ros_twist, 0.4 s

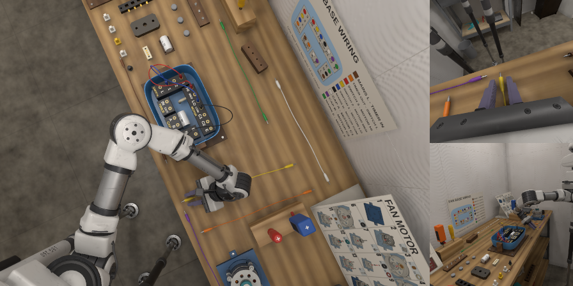R 493 -97 865, -61 45 -65, 59 81 0, 23. Base. Camera 621 -109 1943, 8 5 -100, 58 -82 0

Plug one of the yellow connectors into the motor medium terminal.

twist: {linear: {x: 0.001, y: 0.002, z: -0.002}, angular: {x: 0.00, y: 0.00, z: 0.00}}
gripper: {position: 0.000}
cmd_vel: {linear: {x: 0.000, y: 0.000}, angular: {z: 0.000}}
